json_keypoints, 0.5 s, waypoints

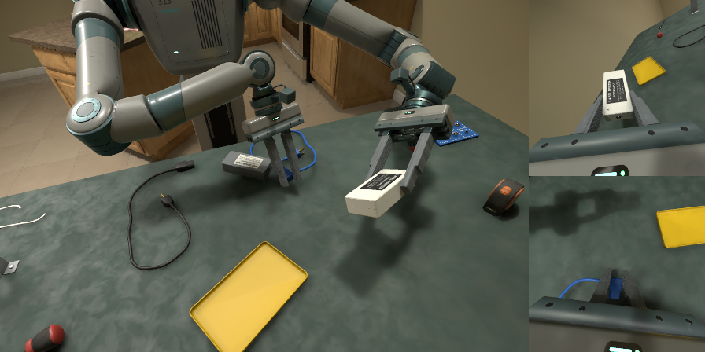R 545 178 47, 40 16 -90, 33 -94 -2, 26. L 702 323 142, 69 -65 -32, -71 -55 -44, 58. Camera 1026 78 516, -73 6 -68, 17 98 -9
{"right": {"points": [497.4, 158.1, 155.1, 537.5, 199.2, 47.2, 552.8, 156.0, 46.2]}, "left": {"points": [619.0, 400.9, 180.0, 674.7, 302.2, 124.6, 730.0, 344.7, 159.2]}}

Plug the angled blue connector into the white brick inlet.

{"right": {"points": [556.8, 60.3, 194.8, 529.5, 80.2, 79.2, 533.4, 60.7, 76.7]}, "left": {"points": [589.9, 404.6, 260.3, 625.8, 293.6, 216.5, 675.9, 314.5, 256.5]}}
